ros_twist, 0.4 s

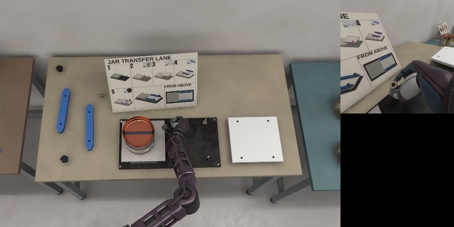R 460 -642 75, 70 4 -71, 6 -100 0, 8, tips 12 24 104, 15 51 106, 6 38 53, -9 36 47, -18 35 43. Base. Camera -25 -298 1608, 32 -20 -93, -49 -87 3

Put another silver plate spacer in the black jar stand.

twist: {linear: {x: 0.001, y: -0.001, z: -0.087}, angular: {x: 0.00, y: 0.00, z: 0.00}}
gripper: {position: 0.000}
thumb: {thumb_x: 0.000, thumb_y: 0.000, thumb_z: 0.000}
index: {index_x: 0.000, index_y: 0.000, index_z: 0.000}
middle: {middle_x: 0.000, middle_y: 0.000, middle_z: 0.000}
ring: {ring_x: 0.000, ring_y: 0.000, ring_z: 0.000}
little: {little_x: 0.000, little_y: 0.000, little_z: 0.000}
cmd_vel: {linear: {x: 0.000, y: 0.000}, angular: {z: 0.000}}
